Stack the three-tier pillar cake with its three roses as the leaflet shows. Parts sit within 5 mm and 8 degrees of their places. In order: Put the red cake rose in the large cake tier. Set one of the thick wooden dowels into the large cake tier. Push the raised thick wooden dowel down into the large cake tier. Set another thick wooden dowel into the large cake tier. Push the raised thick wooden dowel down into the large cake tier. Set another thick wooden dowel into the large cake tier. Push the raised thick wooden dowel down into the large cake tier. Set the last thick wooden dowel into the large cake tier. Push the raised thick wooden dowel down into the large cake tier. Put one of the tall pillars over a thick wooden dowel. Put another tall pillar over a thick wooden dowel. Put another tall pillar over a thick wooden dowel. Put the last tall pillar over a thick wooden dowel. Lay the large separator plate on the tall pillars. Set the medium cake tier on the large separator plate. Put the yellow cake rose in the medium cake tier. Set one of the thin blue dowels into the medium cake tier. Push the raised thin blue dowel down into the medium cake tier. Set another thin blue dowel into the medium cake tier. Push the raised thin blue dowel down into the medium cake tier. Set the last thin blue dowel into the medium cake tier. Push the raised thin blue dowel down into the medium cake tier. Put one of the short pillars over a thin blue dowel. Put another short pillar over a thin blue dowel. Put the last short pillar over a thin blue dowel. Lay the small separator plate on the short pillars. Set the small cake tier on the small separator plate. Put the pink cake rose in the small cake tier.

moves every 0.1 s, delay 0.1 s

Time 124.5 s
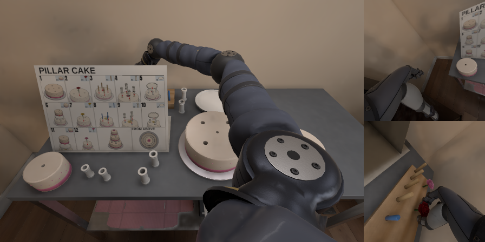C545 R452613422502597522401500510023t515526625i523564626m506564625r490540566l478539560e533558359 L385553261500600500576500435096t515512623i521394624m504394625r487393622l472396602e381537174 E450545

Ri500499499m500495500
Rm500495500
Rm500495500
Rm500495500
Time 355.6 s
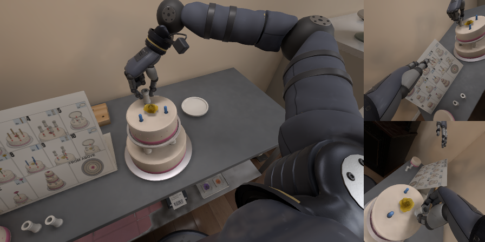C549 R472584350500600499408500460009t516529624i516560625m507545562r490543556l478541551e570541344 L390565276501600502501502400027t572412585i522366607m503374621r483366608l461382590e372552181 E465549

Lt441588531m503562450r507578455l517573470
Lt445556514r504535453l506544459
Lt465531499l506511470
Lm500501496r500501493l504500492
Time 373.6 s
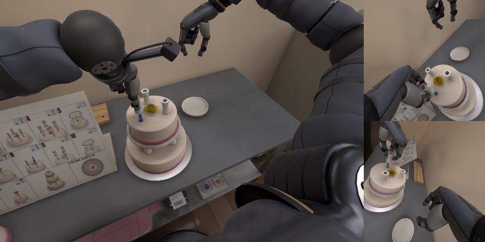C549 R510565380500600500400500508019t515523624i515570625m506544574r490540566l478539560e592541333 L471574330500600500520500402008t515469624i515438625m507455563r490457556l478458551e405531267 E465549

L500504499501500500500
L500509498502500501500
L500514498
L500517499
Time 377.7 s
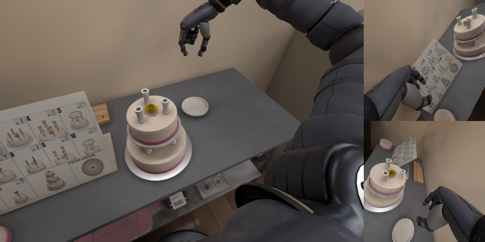C549 R510565380500600500400500508019t515523624i515570625m506544574r490540566l478539560e592541333 L390566276500600501500501400018t515476624i515429625m506457574r490460566l478461559e372549180 E465549

hold
B500500494
B500500485
B500500473
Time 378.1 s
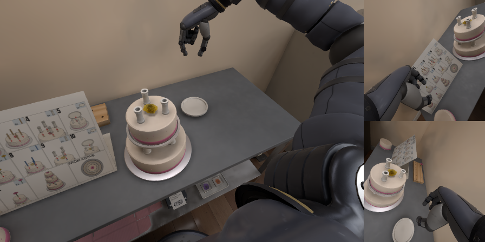C549 R510565380500600500400500508019t515523624i515570625m506544574r490540566l478539560e591541334 L390566276500600500500500400018t515476624i515429625m506457574r490460566l478461559e372549179 E465549

R502500501 L502499501 B500500463
R502500500 L502499501499501500500e500496500 B500500453
R502500500 B500500444
R501500500500501500500 B500500437
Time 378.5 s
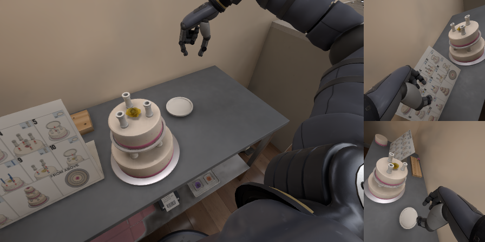C549 R510565380500600500400500508019t515523624i515570625m506544574r490540566l478539560e589541335 L390565276500600500499500400018t515476624i515429625m506457574r490460566l478461559e373548177 E465549

R501500500 B500500431
L500500501 B500500426
B500500422
R501500500 B500500420
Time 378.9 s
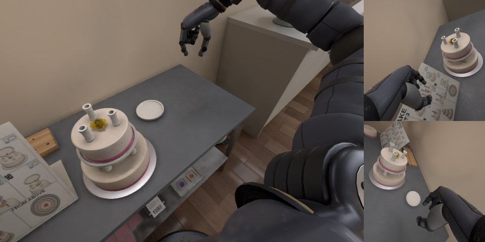C549 R510565380500600500400500509019t515523624i515570625m506544574r490540566l478539560e589541335 L390565276500600500499500400018t515476624i515429625m506457574r490460566l478461559e373547176 E465549

B500500419
B500500420
B500500422
B500500426
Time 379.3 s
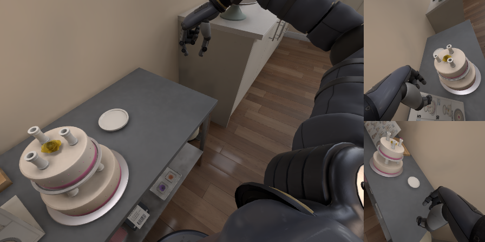C549 R510566380500600500400500509019t515523624i515570625m506544574r490540566l478539560e589541335 L390565276500600499499499400018t515476624i515429625m506457574r490460566l478461559e373547177 E465549

B500500432
B500500439
L500500499 B500500447
R499499499 B500500455
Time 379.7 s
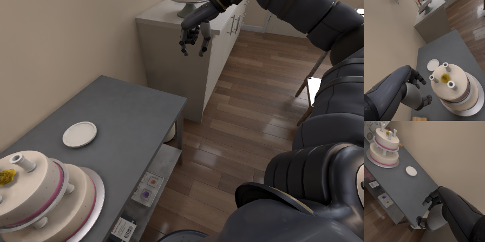C549 R510566380500600500400500509019t515523624i515570625m506544574r490540566l478539560e590541334 L390565276500600499499499400018t515476624i515429625m506457574r490460566l478461559e373547178 E465549

B500500465
L499500499 B500500475
R498500500 B500500487
R497500500500499500500 L499500498
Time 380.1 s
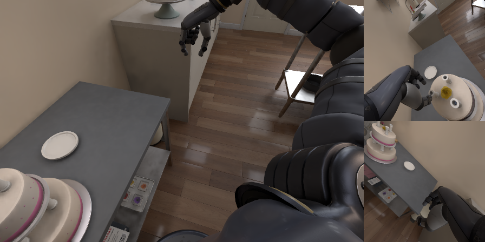C549 R510565380500600500400500509019t515523624i515570625m506544574r490540566l478539560e591541333 L390565276500600499499499400018t515476624i515429625m506457574r490460566l478461559e372547180 E465549

hold
hold
hold
R501500500
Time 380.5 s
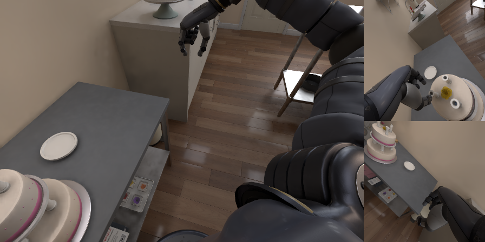C549 R510565380500600500400500508019t515523624i515570625m506544574r490540566l478539560e592541333 L390565276500600500499500400018t515476624i515429625m506457574r490460566l478461559e372548180 E465549

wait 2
E501500
E515500
E543500
E577500
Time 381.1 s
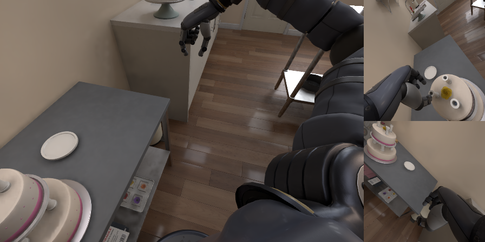C549 R511565380500600500400500509019t515523624i515570625m506544574r490540566l478539560e593541332 L391565277500600500498500400018t515476624i515429625m506457574r490460566l478461559e371548182 E466549

E608500
E627500
E631500
E619500
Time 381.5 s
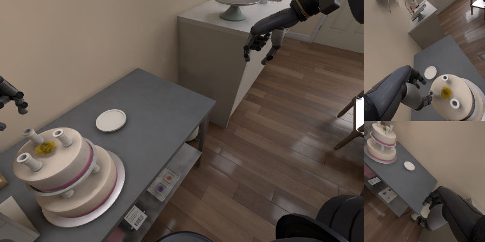C549 R567565364500600500411500546019t515523624i515570625m506544574r490540566l478539560e624541289 L417565315500600500460500408018t515476624i515429625m506457574r490460566l478461559e362548234 E488549

E591500
E555500
hold
hold
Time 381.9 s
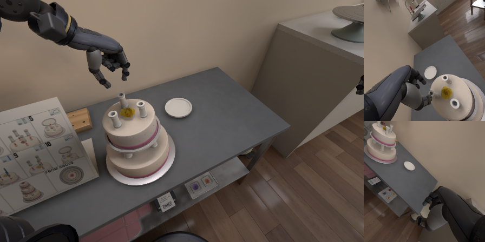C549 R618565324500600500439500579019t515523624i515570625m506544574r490540566l478539560e638541231 L460565343500600500425500434018t515476624i515429625m506457574r490460566l478461559e377548292 E513549

hold
hold
hold
hold
R487496503502500501500t500495500i500505500
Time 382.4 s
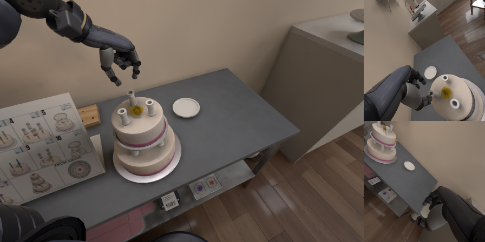C549 R621565320500600500442500581019t515523624i515570625m506544574r490540566l478539560e637541227 L464565344500600500423500436018t515476624i515429625m506457574r490460566l478461559e379548296 E515549

R474491506505501502500t500487500i500514500
R461488509508502502500t500486500i500514500
R453488510510502503500
R449490511512502504500
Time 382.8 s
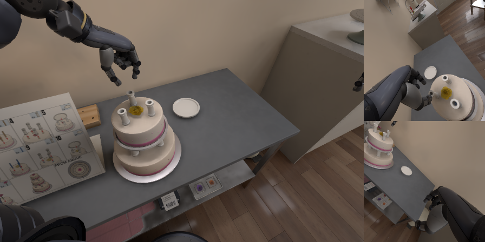C549 R608562323498600509444492582037t515511624i515583626m506544574r490540566l478539560e637541227 L464565344500600500423500436018t515476624i515429625m506457574r490460566l478461559e379548296 E515549

R449492511513502504500e499496502
R449495511513503504500
R449498511514503504500
R449502511515503504500
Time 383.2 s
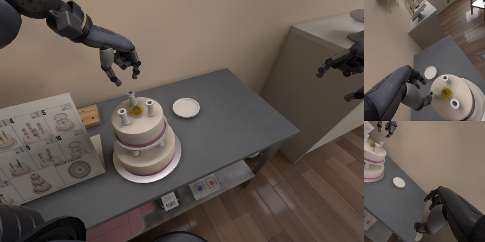C549 R586559329493596527448473581041t515508624i515585626m506544574r490540566l478539560e637540228 L464566344500600500423500436018t515476624i515429625m506457574r490460566l478461559e379548296 E515549

R450505511515503504500
R452510511515503504500
R455513510514502504500
R457517509514502504500e496516529
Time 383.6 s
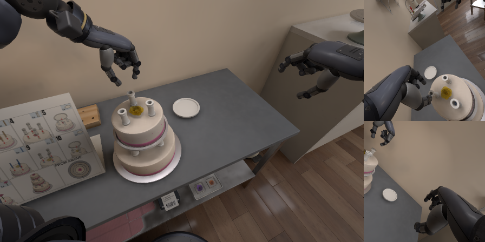C549 R565562334490587547452454575041t515508624i515585626m506544574r490540566l478539560e636540234 L464566344500600500423500436018t515476624i515429625m506457574r490460566l478461559e379548296 E515549

R459520509514503503500e495531535
R462525509515503503500e491543538
R464530509516503503500e488550536 Le500499500
R465535508517503503500e484556532
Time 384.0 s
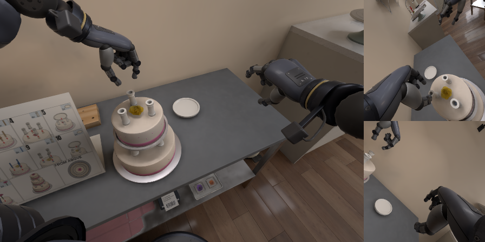C549 R547570339488576564457438565041t515508624i515585626m506544574r490540566l478539560e634551248 L464565344500600500423500436018t515476624i515429625m506457574r490460566l478461559e379548296 E515549

R468540507517503503500e478562526
R472545507516503503500e476565516
R477549506515503503500e475565505
R481552503515503502500e474561496
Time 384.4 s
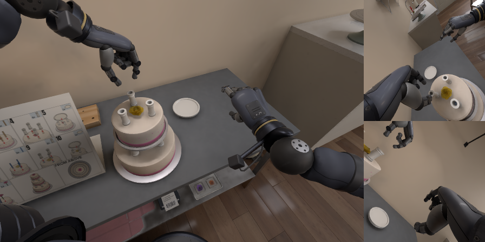C549 R534588342488558580463422551041t515508624i515585626m506544574r490540566l478539560e626576259 L464566344500600500423500436018t515476624i515429625m506457574r490460566l478461559e379547296 E515549

R485554502515503501500e475555490
R488554501514503501500e475547488
R492554501513502501500e476539489
R495550500512502500500e479530492
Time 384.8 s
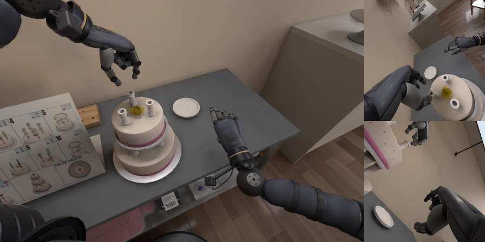C549 R528610344491541591467413536041t515508624i515585626m506544574r490540566l478539560e615600256 L464566344500600500423500436018t515476624i515429625m506457574r490460566l478461559e379547296 E515549

R497542499509501500500
R498529499506501500500
R499514500
R500504500501500500500
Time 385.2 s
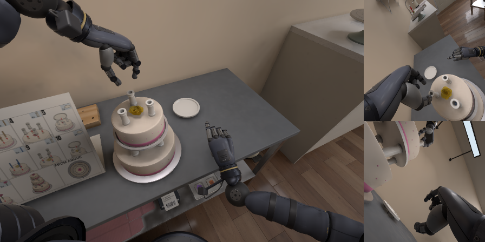C549 R527626344492530595468409526041t515508624i515585626m506544574r490540566l478539560e607610254 L464565344500600500423500436018t515476624i515429625m506457574r490460566l478461559e379547296 E515549

hold
hold
hold
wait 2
R508499503496502501500 L512503501499499499500t500508500i500493500
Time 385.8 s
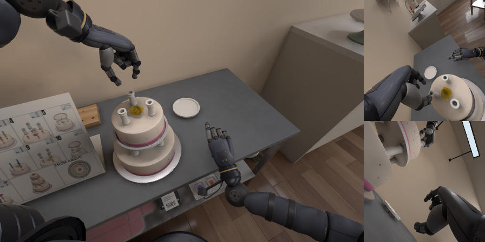C549 R527626344492529595468409526041t515508624i515585626m506544574r490540566l478539560e606610254 L464565344500600500423500436018t515476624i515429625m506457574r490460566l478461559e379547296 E515549

R515498507491504501500 L525508503499497499500t500515500i500485500
R519498513487506502500 L533516513498496498500t500514500
R519498518485507503500 L534522525497495497500
R514498522484507504500e503491510 L530527533497494497500
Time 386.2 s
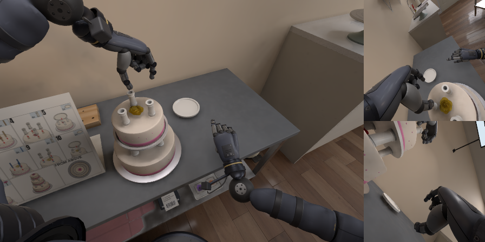C549 R533626348497543590472413540041t515508624i515585626m506544574r490540566l478539560e609608253 L474570348502600497426500433038t515489624i515416625m506456574r490460566l478461559e383547303 E515549

R510498523484507504500e499490516 L526530536497493497500
R507498523484507505500e496491519 L522531537497493496500
R505498522484508505500e493491520 L519532537497493496500
R503499522484508506500e491491522 L516533538497492495500
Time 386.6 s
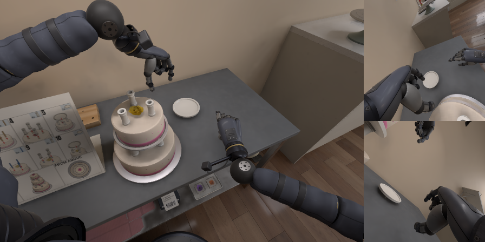C549 R538626357502562578483423562041t515508624i515585626m506544574r490540566l478539560e609605259 L486583363507599492432499426041t515491624i515415625m506456574r490460566l478461559e394550313 E515549

R501499523484507507500 L514534539497492495500
R500500522484507507500 L511535539497492495500
R500500522485508507500 L510536538498492495500
R498501522486508508500 L507537537498492495500
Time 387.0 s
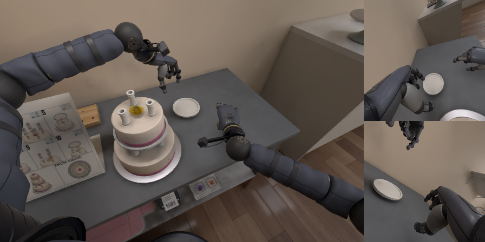C549 R538626366503579561498439579041t515508624i515585626m506544574r490540566l478539560e604601268 L492597379515598488441499419041t515492624i515415625m506456574r490460566l478461559e403557320 E515549

R497500522486507509500 L504539536498492495500
R496501522486507509500e484488522 L501540535498492496500
R496501522486507509500 L498541533498493496500
R495502521487507510500 L494543530499493496500
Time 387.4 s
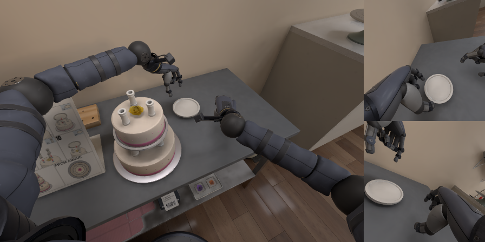C549 R537627375498590543514457589041t515508624i515585626m506544574r490540566l478539560e597597277 L494614394523596486450499413041t515492624i515415625m506456574r490460566l478461559e412565324 E515549

R493503521487508511500 L489543526499494496500e514521501
R490504521488508511500 L487537519499495497500e510516500
R488505520488507511500 L487529512500496498500e505514498
R485507517489507512500 L492517505e501508498
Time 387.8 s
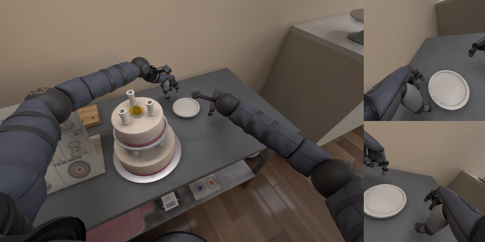C549 R533629383486595527529478593041t515508624i515585626m506544574r490540566l478539560e588593286 L490631403529595486457499410041t515492624i515415625m506456574r490460566l478461559e418573325 E515549

R482508515490507512500 L497505502
R482508509492506510500
R485508504494505508500
R491506501496503505500
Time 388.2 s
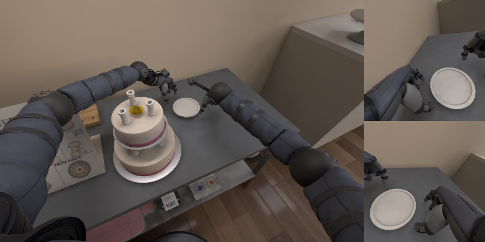C549 R525632388473595515540497592041t515508624i515585626m506544574r490540566l478539560e576591291 L489634404529595486458500409041t515492624i515415625m506456574r490460566l478461559e419575325 E515549

hold
hold
hold
hold
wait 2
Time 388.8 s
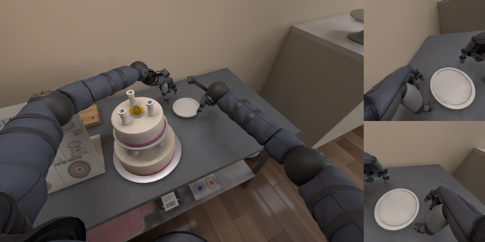C549 R524634389470595513542501591041t515508624i515585626m506544574r490540566l478539560e573591292 L489634404529595487458500409041t515492624i515415625m506456574r490460566l478461559e419575325 E515549

Le500496501
Le499489502
Le500485504
Le500485503
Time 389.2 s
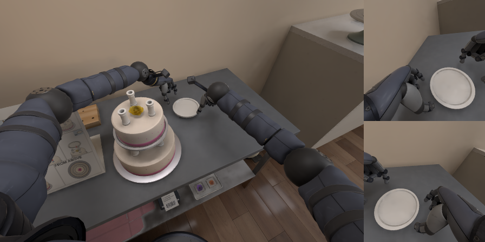C549 R524634389470595513542501591041t515508624i515585626m506544574r490540566l478539560e573591292 L489634404529595487458500409041t515492624i515415625m506456574r490460566l478461559e419573325 E515549

Le502483505
Le502483504
Le503484504
R500499500
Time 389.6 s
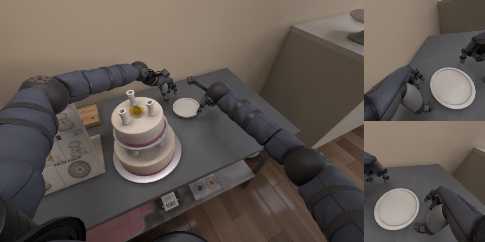C549 R524634389470595513542501591041t515508624i515585626m506544574r490540566l478539560e573592292 L489634404529595487458500409041t515492624i515415625m506456574r490460566l478461559e419566327 E515549

Le502494502
hold
hold
hold
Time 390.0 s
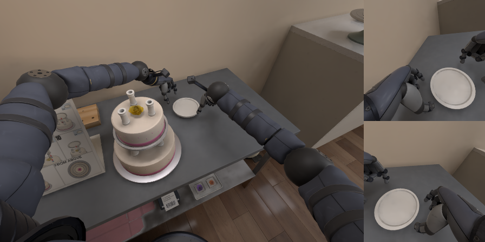C549 R524633389470595513542501591041t515508624i515585626m506544574r490540566l478539560e573591292 L489633404529595487458500409041t515492624i515415625m506456574r490460566l478461559e420563328 E515549

R500508499 L500508499500500499500
R500517499501500499500 L501517499
R499522500 L502522498
R497520502 L503520498
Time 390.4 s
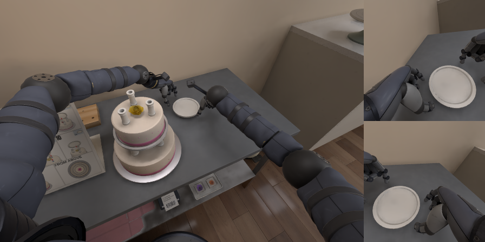C549 R524638388471595514541500591041t515508624i515585626m506544574r490540566l478539560e573593291 L489638404530594486458500409041t515492624i515415625m506456574r490460566l478461559e421566327 E515549

R491513503e488498503 L508512496
R486504505e487491507 L513504494
R490498505 L510500495
R497500501 L504500498
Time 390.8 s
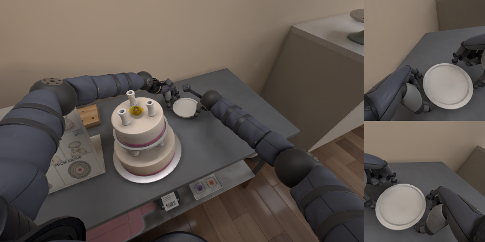C549 R520643390471595514542500591042t514508624i514585625m506544574r490540566l478539560e568593292 L493643403530595487458500409042t514492624i515414625m506456574r490460566l478461559e423568328 E515549

Ri501500500
Rt503501501 Li501502500
R498497500 L502498499t502500500
R498487500 L502488498t503500500
R498474501t503501500i501498500 L502475498500499500500t503499501
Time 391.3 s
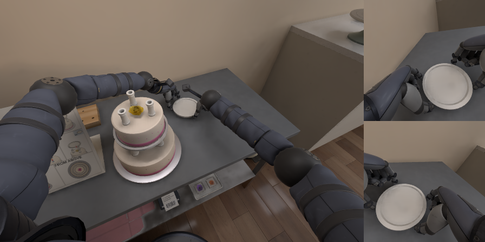C549 R520643390471595514542500591043t513507625i514586625m506544574r490540566l478539560e568592293 L493643402530595487459500409042t513492624i514414625m506456574r490460566l478461559e423568328 E515549

R500461499500497501500t502502500i501497500m500500499r500500498l501501499 L504462495500498500500t503499501i501502501e491471501
R504454496500496501500m500500497l501501498 L507454490500497499500t504499501i502502501e490462500
R509451491501495500500r500500497 L511452484499495499500
R512452486501494500500l500500498 L514453479499495500500t502499500i501504500m500500499r500500499
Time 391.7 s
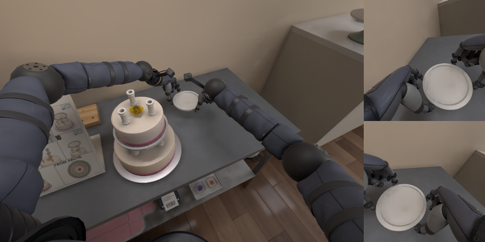C549 R521629389470595513539500592043t512507624i514585625m506544573r490540565l479539559e573588294 L494629401530595488461501408043t514493625i514414626m506456574r490460566l478461559e419557328 E515549

R516458480500493501500 L519459473499495500500m500500498r500500498l501499499
R520462477500493501500e536490493 L523463469500494500500t501499500i500503500m500500497r500500497l501499498
R524468473500493500500 L526470464500494500500
R526473470500493500500 L528474461499494500500e505475497
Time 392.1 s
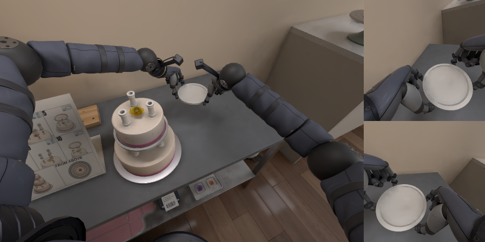C549 R528612382469595511531499595043t512507624i514585625m506544571r490540563l479539557e586584291 L500612391531594490470500405043t513493625i514415625m506456572r490460564l479461558e416543326 E515549

R528479467500493500500t505503500m500500499r500501499 L530479459499494500500
R529484466499493501500 L532484458500494500500
R530489465499493501500 L533489458500494499500
R530493465500493500500 L533493457499494499500e521491505
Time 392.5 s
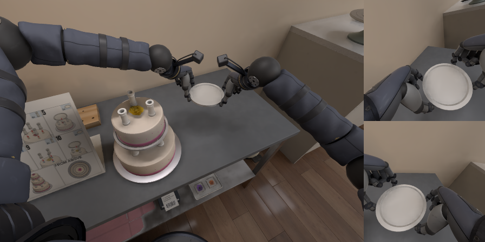C549 R541603369469595508523499597043t512507624i514585625m506544571r490541562l479539557e602582283 L512603375532595494479500402043t513493625i514415625m506456571r490460563l479460557e419534325 E515549

R529496464500493500500 L533496457499495500500e527491506
R529498464500493500500 L533498457500495500500e531491506
R529501464500494500500 L533501457500495500500
R528504465499495501500 L531503459500496499500
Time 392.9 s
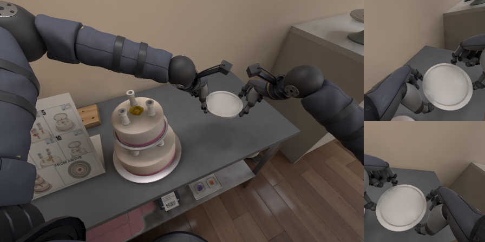C549 R554601354468595505513499599043t513507624i514585625m506544570r490541562l479539557e616582269 L524601358532595496488500401043t512493625i513415625m506456571r490460563l479460557e429531327 E515549

R522506471499496501500 L526506467500497499500
R515507479500497500500 L519507476500498500500
R507504488500498500500 L511505486
hold
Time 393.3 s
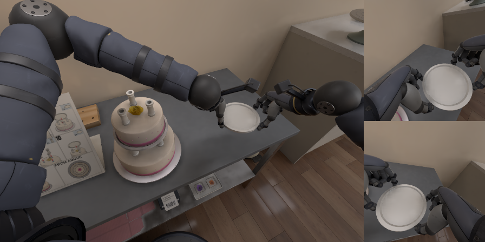C549 R564603342468595503508499600043t513507624i514585625m506544570r490541562l479539557e625582255 L534603344533595498493501400043t512493625i513415625m506456571r490460563l479460557e441531330 E515549

hold
hold
hold
R498496500e501494501 L502496499e501494499
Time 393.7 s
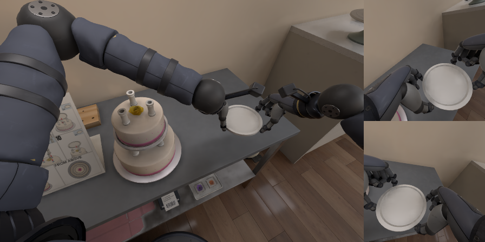C549 R565604341468595503508500600043t513507624i514585625m506544570r490541562l479539557e626582253 L535604343532595498493500400043t512493625i513415625m506456571r490460563l479460557e443532330 E515549

R497491500e501488501 L502490499e501488499
R497484499e500484500 L501483499e500483500
R497478499e499480500 L501478499e500480500
R498473499e499477501 L502473499e500477500
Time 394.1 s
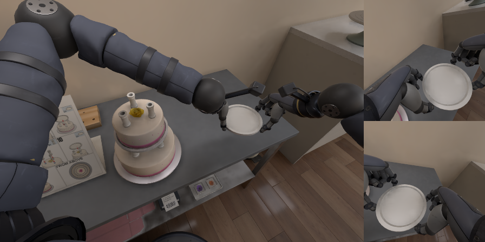C549 R565604341468595503507500600043t513507624i514585625m506544570r490541562l479539557e626581254 L535603343532595498493500400043t512493625i513414625m506456571r490460563l479460557e443531329 E515549

R498472499e500476502 L502473499e500476499
R497477500e500479501 L502477500e500478499
R497480500e499481501 L501480500e500480500
R498479500e499480500 L501479500e500480500
